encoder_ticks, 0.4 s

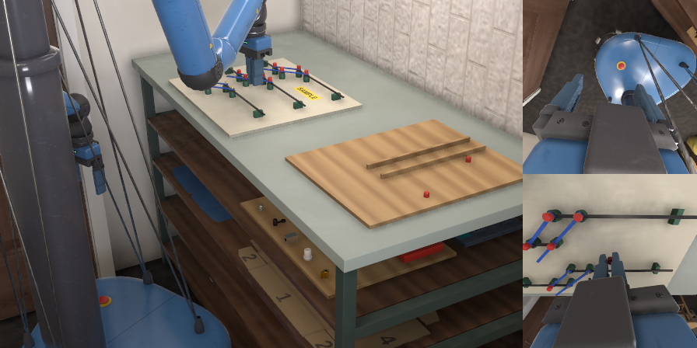R joints -16 17 96 0 -113 31, 510 -93 845, 0 -1 -100, -26 -97 1, 10. L joints 0 -37 99 0 -61 0, 150 216 597, 0 0 -100, 0 -100 0, 94. Torso joints 651. Base. Camera -894 -1244 1508, 69 56 -46, 62 -79 -4
1864,2241,3140,2043,760,2400,10,2050,1623,3173,2048,1349,2046,94,651,0,0,2048

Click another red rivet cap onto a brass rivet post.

1721,2265,3105,2047,775,2550,0,2049,1623,3173,2048,1349,2047,94,651,0,0,2048
